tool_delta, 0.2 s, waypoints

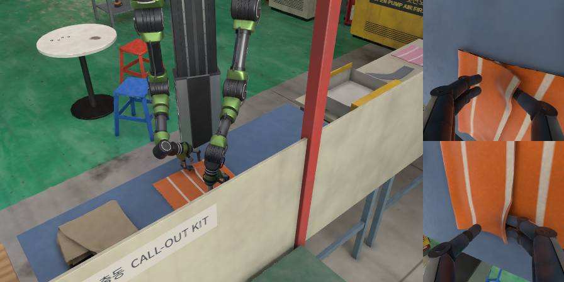R -140 1330 1593, 39 89 24, -72 46 -52, 41, tips 0 -30 145, 12 28 146, -12 28 146. L -7 1330 1409, 33 89 32, -70 46 -55, 40, tips 0 29 146, 12 -28 147, -12 -28 146. Base. Camera 1367, -2 60 80, 100 4 0

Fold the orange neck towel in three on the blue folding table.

R500507496498499500500t500500500i500500500m500500500 L499507496499500500499t500500500i500500500m500500500 B500500500
